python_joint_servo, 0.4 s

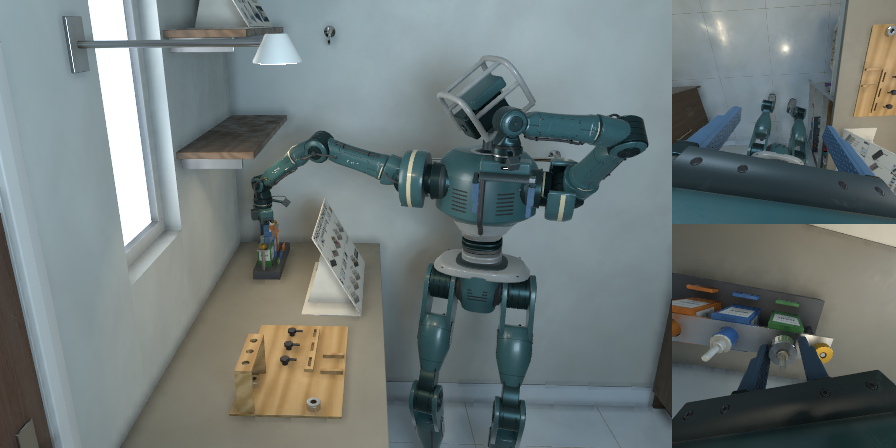R joints -5 109 -101 57 19 54 126, -8 -777 937, 0 0 -100, 77 63 0, 38. L joints 134 22 -103 88 -50 97 -116, 411 68 1261, 0 0 -100, 0 -100 0, 110. Torso joints 445. Base. Camera 1738 124 1683, -89 -32 -34, -33 94 -1
right.servo_j([-0.079, 1.908, -1.769, 0.994, 0.329, 0.950, 2.191])
right.gripper.move(0.038)
left.servo_j([2.332, 0.384, -1.790, 1.534, -0.876, 1.688, -2.027])
left.gripper.move(0.110)
torso.move(0.445)
base.move(0.000, 0.000, 0.000)

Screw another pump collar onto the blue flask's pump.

right.servo_j([-0.066, 1.911, -1.773, 0.993, 0.317, 0.951, 2.131])
right.gripper.move(0.046)
